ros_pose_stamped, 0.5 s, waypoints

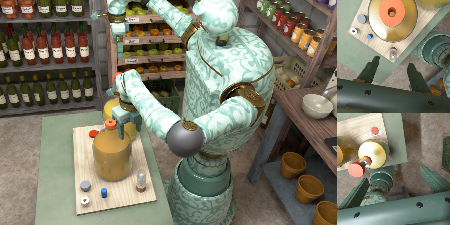R 402 -252 415, 0 0 -100, 0 -100 0, 110. L 419 125 293, 0 0 -100, -92 -40 0, 60. Base. Camera 556 887 1068, -26 -71 -66, -96 27 8
right_pose: {position: {x: 0.4018, y: -0.2521, z: 0.4146}, orientation: {x: -1.000, y: 0.000, z: 0.002, w: 0.000}}
right_gripper: {position: 0.1100}
left_pose: {position: {x: 0.4192, y: 0.1250, z: 0.2933}, orientation: {x: 0.836, y: -0.549, z: -0.002, w: 0.000}}
left_gripper: {position: 0.0597}
base: {forward: 0.0000, left: 0.0000, turn_left: 0.000}

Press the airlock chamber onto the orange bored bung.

right_pose: {position: {x: 0.4020, y: -0.2525, z: 0.4144}, orientation: {x: -1.000, y: 0.000, z: 0.002, w: 0.000}}
left_pose: {position: {x: 0.3794, y: 0.1761, z: 0.1531}, orientation: {x: 0.768, y: -0.640, z: -0.004, w: 0.000}}
